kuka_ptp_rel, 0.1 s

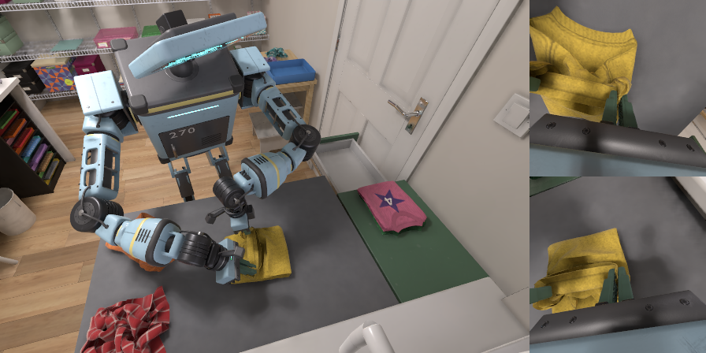R joints 90 22 -69 77 -101 55 -27, 618 -5 821, 22 62 -75, 95 -32 1, 5. L joints 103 13 -87 93 69 -99 -30, 485 38 820, 7 18 -98, -95 32 -1, 6. Torso joints 389. Base. Camera 909 -103 1553, -62 30 -73, 44 90 0

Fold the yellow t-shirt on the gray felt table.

R: PTP_REL {A1 -1.59, A2 1.10, A3 0.98, A4 0.69, A5 1.14, A6 -1.78, A7 -2.01}
R: GRIP(0.0)
L: PTP_REL {A1 0.71, A2 -2.08, A3 -2.06, A4 -1.25, A5 -0.46, A6 -1.05, A7 1.22}
L: GRIP(0.0)
